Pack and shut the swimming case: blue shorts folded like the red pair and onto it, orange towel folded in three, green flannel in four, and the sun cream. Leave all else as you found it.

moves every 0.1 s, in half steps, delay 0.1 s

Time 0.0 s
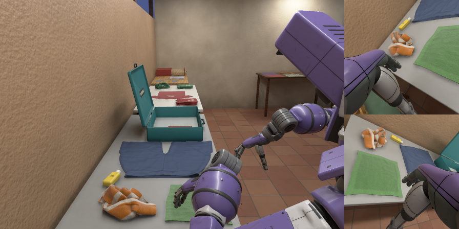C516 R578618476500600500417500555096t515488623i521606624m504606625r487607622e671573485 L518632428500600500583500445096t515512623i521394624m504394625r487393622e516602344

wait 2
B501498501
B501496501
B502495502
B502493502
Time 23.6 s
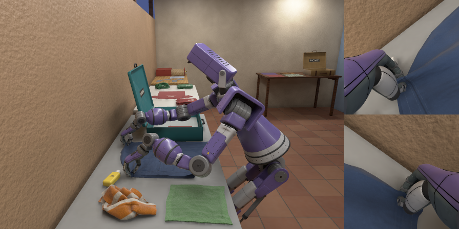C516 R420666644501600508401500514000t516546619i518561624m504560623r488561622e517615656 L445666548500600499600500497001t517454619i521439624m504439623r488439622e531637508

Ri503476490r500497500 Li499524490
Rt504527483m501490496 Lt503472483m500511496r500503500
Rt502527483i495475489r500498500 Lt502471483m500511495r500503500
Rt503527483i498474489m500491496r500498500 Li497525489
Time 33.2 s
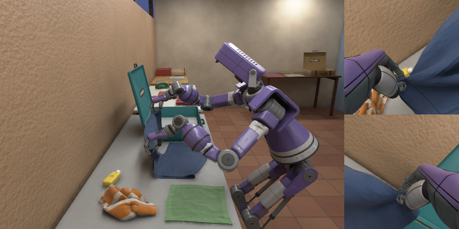C516 R470609642476596511404475509000t518548621i521562627m503554623r488552622e561603673 L472634546474597501597526497000t516454621i521439626m503443625r488447622e561629505

R468500502 L468500502 B483500501
R470500503 L470498503 B484500501
R470500503 L469500500 B485500500
R470498501 L469498500 B485500500
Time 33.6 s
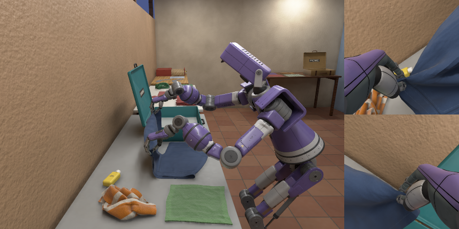C516 R470609641476596511404475509000t518548621i521562627m503554623r488552622e564601669 L472634546474597500597526497000t516454621i521439626m503443625r488447622e565626508

R470500501 L470500501 B486500501
R473498500 L472498502 B486500501
R475498501 L473500500 B487500500
R475500501 L475500501 B487500500
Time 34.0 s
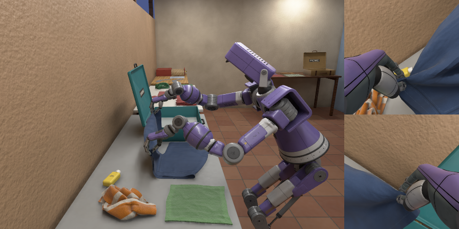C516 R470609641476596511404475509000t518548621i521562627m503554623r488552622e567599665 L471634546474597500597526497000t516454621i521439626m503443625r488447622e568623511

R477500502 L478500500 B488499501
R479500501 L479500501 B489499501
R479500503 L479500501 B490500500
R481500502 L479500501 B491500500
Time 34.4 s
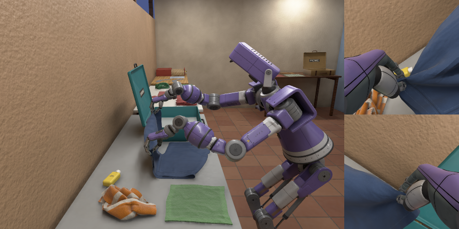C516 R470609641475596511404474509000t518548621i521562627m503554623r488552622e570598661 L472634546474597500597526497000t516454621i521439626m503443625r488447622e571620513

R483498498 L483498498 B491500500
R486498502 L485498499 B492500501
R488500501 L488500501 B493500500
R487500500 L488500501 B494500500
